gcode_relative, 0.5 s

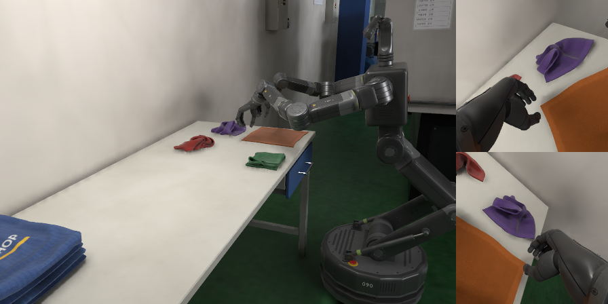R 661 -128 885, 0 0 -100, 100 -1 0, 26, tips 15 27 124, 21 68 125, 4 68 125, -12 68 121, -28 70 109. L 662 102 888, 0 0 -100, -100 1 0, 26, tips 15 -26 124, 21 -67 125, 4 -67 125, -12 -68 122, -28 -70 109. Base. Camera -33 1861 1405, 39 -86 -33, -91 -41 -3

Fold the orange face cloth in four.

T1 G91 G1 X-0.7 Y1.1 Z0.5 A0.0 B0.0 C0.0 S26.0
T2 G91 G1 X-0.1 Y1.2 Z-0.1 A0.0 B0.0 C0.0 S26.3
M100 (base) -0.1 1.3 0.0
